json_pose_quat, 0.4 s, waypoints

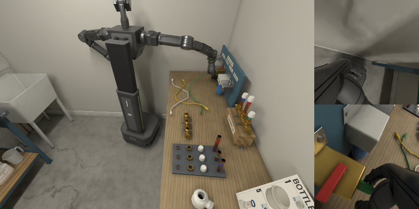R 263 -760 986, 49 -11 -86, -87 -14 -48, 32, tips 13 18 104, 20 62 105, 5 62 105, -9 35 53, -18 34 47. L 163 164 967, -7 -96 -28, -46 -22 86, 81, tips 13 10 103, 18 -89 104, 3 -90 105, -11 -90 102, -24 -88 86. Base. Camera -1089 -759 1723, 68 31 -66, 37 -93 -5
{"right": {"position": [0.263, -0.760, 0.986], "rotation": [0.128, -0.718, 0.645, -0.228], "gripper": 0.032, "thumb": [0.013, 0.018, 0.104], "index": [0.020, 0.062, 0.105], "middle": [0.005, 0.062, 0.105], "ring": [-0.009, 0.035, 0.053], "little": [-0.018, 0.034, 0.047]}, "left": {"position": [0.163, 0.164, 0.967], "rotation": [0.587, 0.773, -0.213, 0.116], "gripper": 0.081, "thumb": [0.013, 0.010, 0.103], "index": [0.018, -0.089, 0.104], "middle": [0.003, -0.090, 0.105], "ring": [-0.011, -0.090, 0.102], "little": [-0.024, -0.088, 0.086]}, "base": [0.000, 0.000, 0.000]}

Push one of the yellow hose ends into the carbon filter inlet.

{"right": {"position": [0.263, -0.757, 0.988], "rotation": [0.127, -0.719, 0.644, -0.228], "gripper": 0.034, "thumb": [0.013, 0.016, 0.105], "middle": [0.005, 0.063, 0.106], "ring": [-0.009, 0.034, 0.055], "little": [-0.018, 0.033, 0.049]}, "left": {"position": [0.164, 0.166, 0.967], "rotation": [0.587, 0.772, -0.212, 0.116]}, "base": [0.000, 0.000, 0.001]}
